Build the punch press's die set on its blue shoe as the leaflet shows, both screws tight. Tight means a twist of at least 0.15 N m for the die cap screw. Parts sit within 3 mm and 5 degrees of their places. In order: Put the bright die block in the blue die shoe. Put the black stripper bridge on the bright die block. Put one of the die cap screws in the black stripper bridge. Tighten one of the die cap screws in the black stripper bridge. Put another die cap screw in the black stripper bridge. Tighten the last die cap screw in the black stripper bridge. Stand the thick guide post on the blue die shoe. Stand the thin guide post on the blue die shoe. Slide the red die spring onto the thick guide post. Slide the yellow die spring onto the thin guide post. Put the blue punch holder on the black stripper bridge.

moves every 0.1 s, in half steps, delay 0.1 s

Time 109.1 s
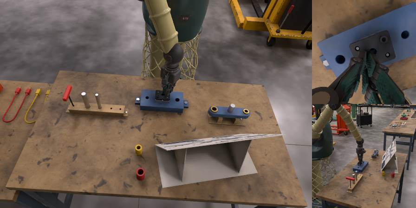C552 R527697429500600501439499579005e486535471

R504500498499608502500
R504500498499600502513
R504500498497558501500
R505500496497518501500
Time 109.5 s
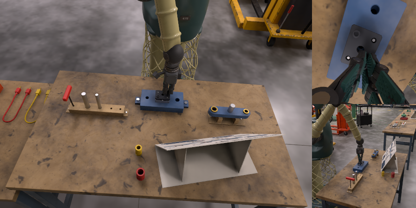C552 R527697429499600501510499600009e499531475

hold
hold
R497500501500500500500
hold
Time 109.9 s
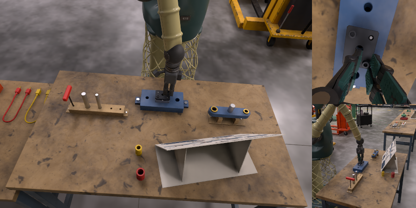C552 R527697428499600500513500599019e500531475

hold
hold
R502500501502454501500e475506491
R502500501502406501500
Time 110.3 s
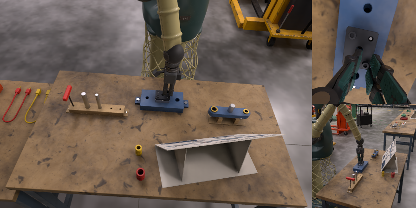C552 R527697428499600500508500600019e497532474

R497502501500392500500
R500502500500392500500
R503500502500390500500e421528479
R502500501500392500500
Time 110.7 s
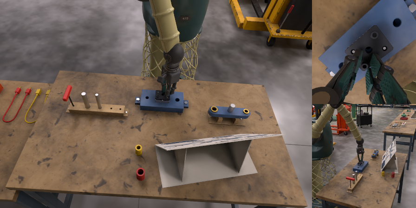C552 R527697428499600500432499573019e480537470

R500500500500394500500e418536479
R500500500500394500500
R500500500500392500500e422544480
R500500500502392501500
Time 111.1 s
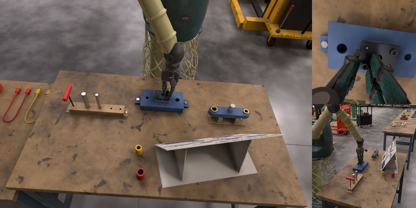C552 R527697428499600500400499499019e462545465

R500500500502392501500
R500502500500392500500e439546486
R502500501501390498500
R501500503500392500500e452542490
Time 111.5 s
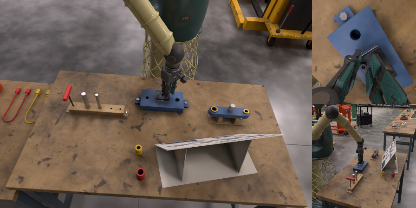C552 R527697428499600500434499425019e447556462

R500502500500394500500
R502500501502396501500
R502500501500396500500
R500500500500396500500e472530496
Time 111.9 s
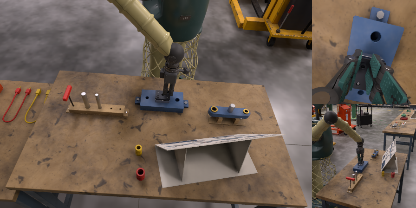C552 R527697428499600500510500400019e439565460

R500500500500398500500
R502500501500398500500
R502500501500396500500
R500502500502396501500
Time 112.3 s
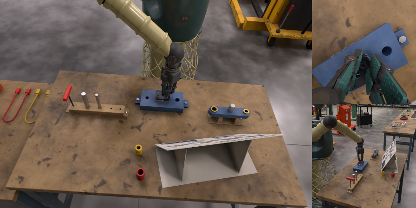C552 R527697428499600500578500437019e433571459

R500500500500398500500
R502500501500398500500
R502500501500396500500
R500500500500398500500
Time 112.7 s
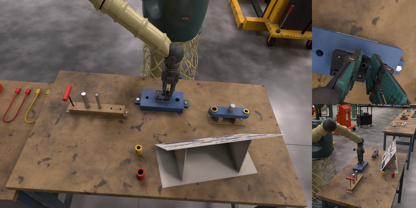C552 R527697428499600500599501512019e429577458

R500500500500402500500
R500500500500402500500
R502500501500410500500
R502500501500448500500
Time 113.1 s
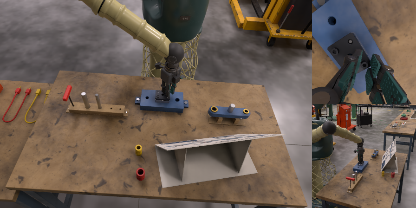C552 R527697428499600500564500577019e426581458

R502500501500484500500
hold
R500500500500500500481
hold
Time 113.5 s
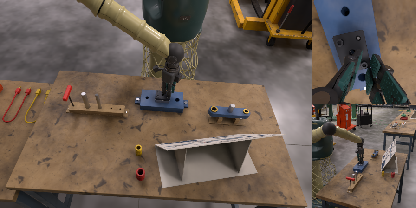C552 R527697428499600500552500585019e426582458

hold
hold
hold
hold
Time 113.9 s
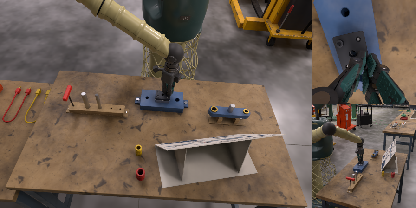C552 R527697428499600500552500585006e426582458

R503498499500542500500
R503498499500586500500
R503498499500600500500
R503498499500598500500
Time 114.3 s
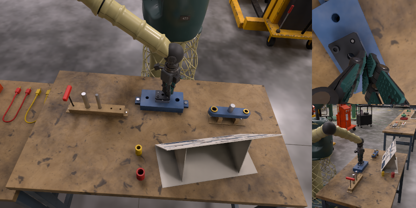C552 R527697428499600500582500557006e428579458

R503498499500600500500
R503498499500606500500
R503498499500606500500e533458505
R503498499500606500500
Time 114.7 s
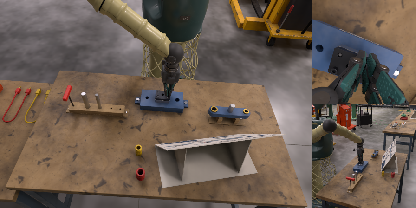C552 R527697428499600500599501484006e432573459

R504498498500606500500e534458506
R504498498500604500500
R504498498500604500500
R504500498500604500500
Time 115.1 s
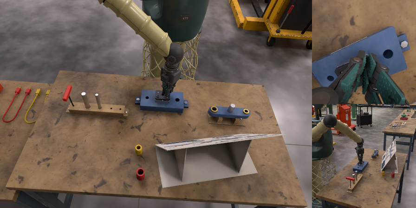C552 R527697429499600501557501418006e439565460

R504500498500604500500
R504500498500606500500
R504500498500606500500e546456511
R504500498500606500500
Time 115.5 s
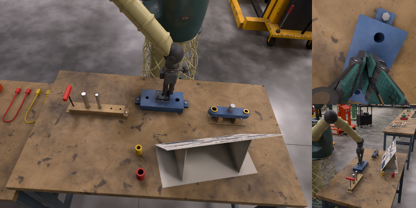C552 R527697429499600501481500402006e447556462

R504500498500608500500
R504500498499610502500
R504500498499610502500e572452514
R504500498500610500500
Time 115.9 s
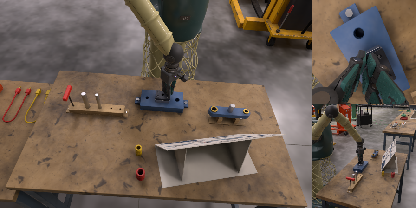C552 R527697429499600501415500448006e459547465

R504500498500610500500e582454518
R504500498499608502500
R504500498499610502500
R504500498500610500500
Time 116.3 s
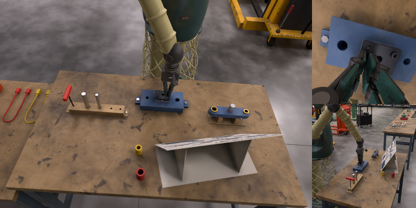C552 R527697429499600501404499529006e477538469

R504500498498608499500
R504502498499610502500e595474522
R504502498499610502500
R504502498499608502500
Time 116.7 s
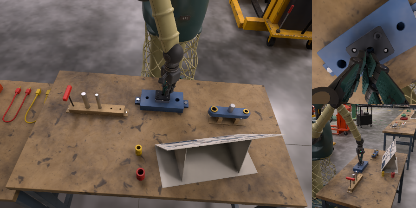C552 R527697429500600501458499591006e494533473

R504502498497596501512
R504502498499560502500
hold
hold
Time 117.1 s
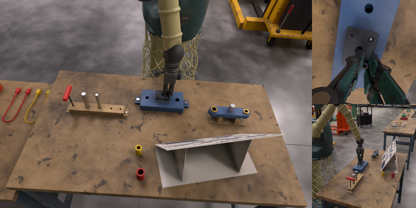C552 R527697428499600501513500599018e503531475

R500504500
hold
hold
R499504502500454500500
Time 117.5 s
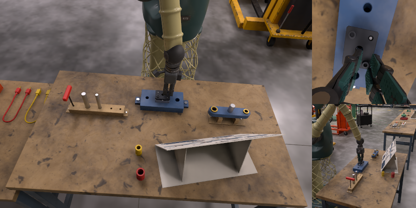C552 R527697428499600500513500599018e504531475

R499502502500406500500e443510484
R497502501500390500500
R497504501500390500500
R500502500500392500500e422522477
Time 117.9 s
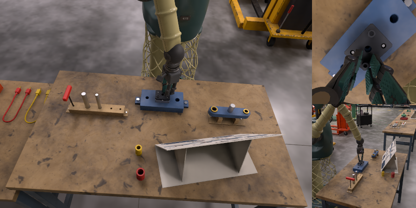C552 R527697428499600500440499580019e489534472

R500502500502392501500
R500502500502392501500e416534478
R502502501501392498500
R501502503501392498500e418542479
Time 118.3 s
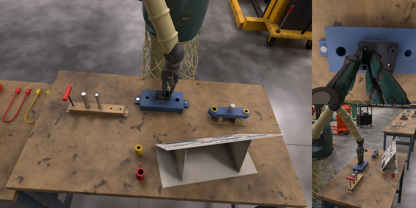C552 R527697428499600500400499509018e470541467

R500502500500392500500
R503502499500390500500
R502502501500390500500e433548482
R499502502500392500500
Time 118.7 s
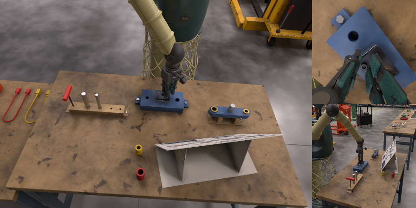C552 R527697428499600500427499432019e454551463

R499502502500392500500e448544487
R500502500502392501500
R500502500502396501500
R500502500500398500500
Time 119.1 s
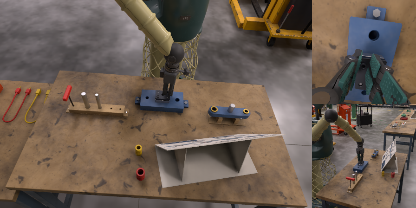C552 R527697428499600500499500400019e443560461

R502502501500396500500e471534493
R503502502500396500500
R501502498500396500500
R500502500502396501500
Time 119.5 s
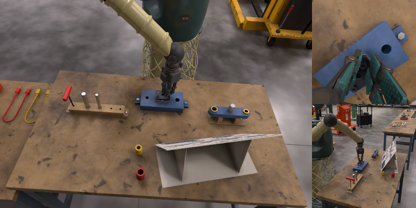C552 R527697428499600500571501430019e436568460

R500502500500396500500
R502502501500396500500
R502502501500396500500
R500502500502396501500
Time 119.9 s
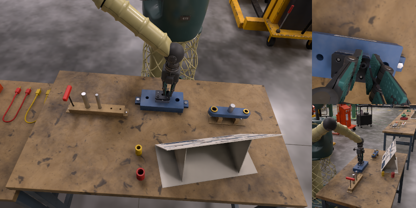C552 R527697428499600500600501502018e431574459

R498502499502398501500e488518497
R501502498500398500500
R502502501500400500500
R502502501500414500500
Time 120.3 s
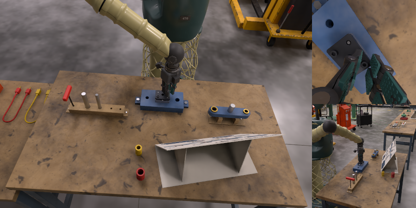C552 R527697428499600500569501572019e428579458

R500502500500452500500
R502502501500484500500
hold
R499502502500500500482
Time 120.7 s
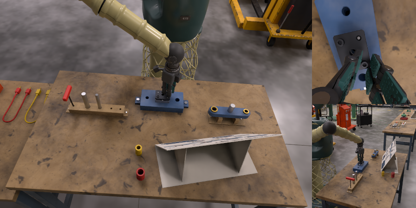C552 R527697428499600500552501586018e427580458

hold
hold
hold
hold
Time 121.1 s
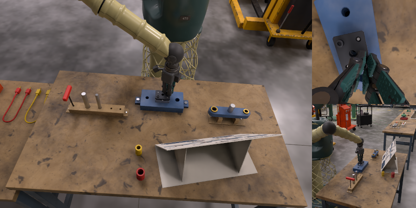C552 R527697428499600500552501586006e427580458

hold
R503500499
hold
hold
R503500499500544500500
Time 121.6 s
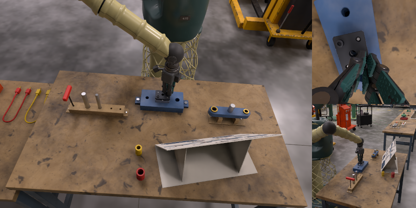C552 R527697428499600500552501586006e427580458

R503500499500586500500
R503500499500598500500
R503500499500600500500
R503500499500602500500
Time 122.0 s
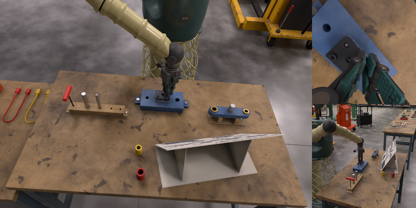C552 R527697428499600500595501532006e430576458

R503500499500604500500e528464504
R503500499500604500500e536454507
R503500499500604500500
R503502499499606502500
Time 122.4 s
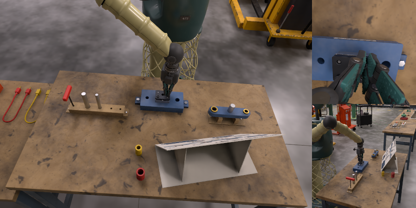C552 R527697429499600501590501456006e436568460

R503502499500606500500
R504502498500604500500
R504502498500604500500
R504502498500606500500e543458507
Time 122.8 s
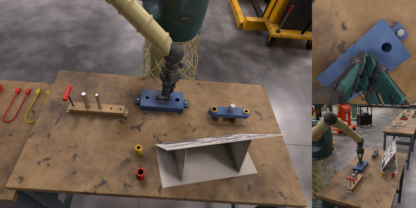C552 R527697429499600501521501402006e442561461

R504502498500608500500
R504502498499610502500
R504502498499610502500
R504502498500610500500e563454513
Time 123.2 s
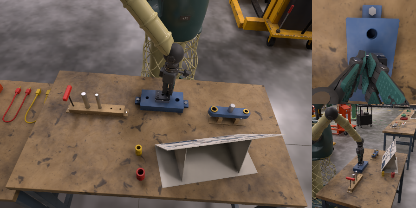C552 R527697429499600500451500413006e453552463

R504502498500612500500
R504502498499610502500
R504502498499610502500e584454518
R504502498500608500500
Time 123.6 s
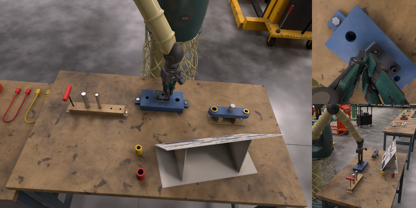C552 R527697429499600501402499479006e468542467

R504502498498608499500
R504502498499610502500e598464522
R504504498499612502500
R504504498500610500500
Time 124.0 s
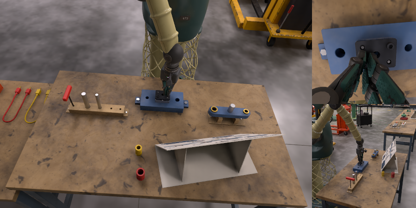C552 R527697429499600501419499558006e486535471

R504504498500610500500
R504504498499608502500e588486520
R504504498497604501500
R504504498497594501500
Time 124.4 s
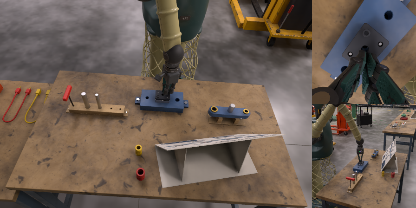C552 R527697429499600501488499599006e502531475

R504504498499556502500
R504504498497520501500
hold
hold
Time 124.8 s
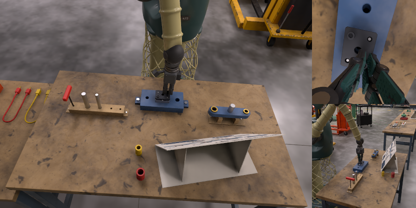C552 R527697429499600501513500599006e505531476

R505504496500500500513
hold
hold
hold
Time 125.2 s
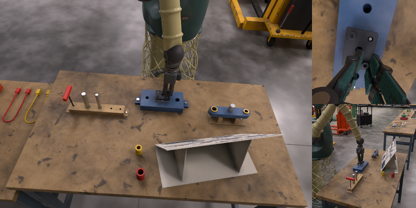C552 R527697428499600501514500599019e505531476

R502506501500492500500
R502506501500456500500
R502506501500418500500
R499506502500402500500
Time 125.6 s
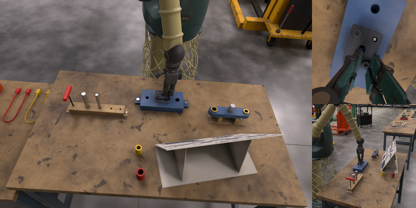C552 R528697428499600500482500598019e500532474

R494506501500398500500
R497506501500396500500
R498506499500398500500
R499504497501400498500e422530477
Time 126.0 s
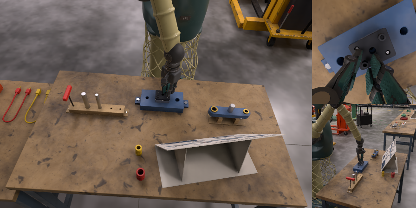C552 R527697429499600500418499557019e483536470

R500504500503400499500
R500504500500398500500
R502504501500398500500
R502504501500400500500e432542479
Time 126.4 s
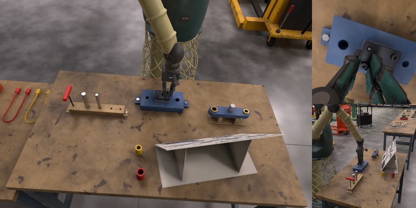C552 R527697428499600500402499483019e465544466

R503504499500400500500
R502504501500400500500
R499504502501402498500e444544487
R496504502500402500500
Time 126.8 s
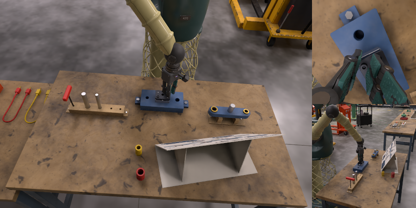C552 R527697428499600500441500419019e452553463

R496504502500400500500
R502504501502398501500
R500504500502400501500
R500504500500400500500e469534492
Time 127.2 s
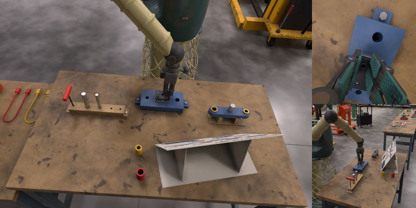C552 R527697428499600500514500401019e441562461

R502504501500400500500
R503504499500400500500
R501504498500398500500
R498504499500400500500
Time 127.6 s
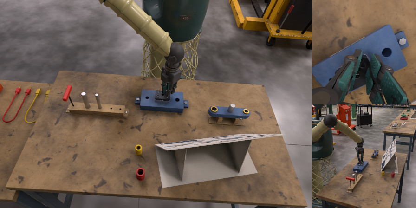C552 R527697428499600500580501440019e435569459

R500504500502408501500
R501504498500444500500
R500504500500480500481
hold
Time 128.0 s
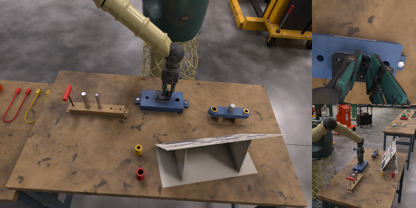C552 R527697428499600500598501481019e432572459

hold
hold
hold
hold
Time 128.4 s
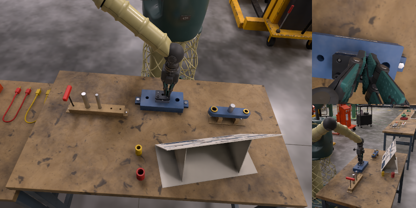C552 R527697428499600500598501481006e432573459

hold
hold
R503502499500544500500
R503502499500586500500e522474503
R503502499498600499500
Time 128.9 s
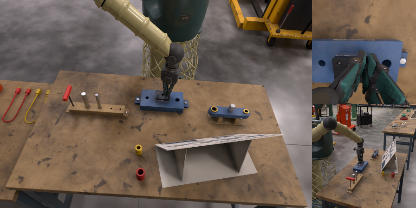C552 R527697428499600501588501452006e434570459

R503502499498602499500
R503502499500600500500
R504502498500602500500
R504502498500602500500e540462505
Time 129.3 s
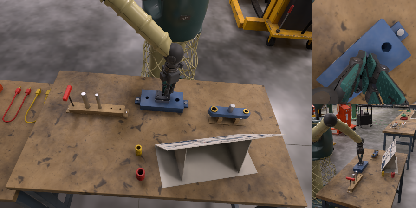C552 R527697429499600500530501405006e439564460

R504502498500602500500
R504504498500602500500
R504504498500602500500
R504504498500602500500
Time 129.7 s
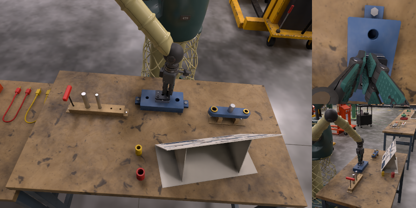C552 R527697429499600501456500410006e448556462

R504504498500602500500e559456513
R504504498500602500500
R504504498500604500500
R504504498500604500500
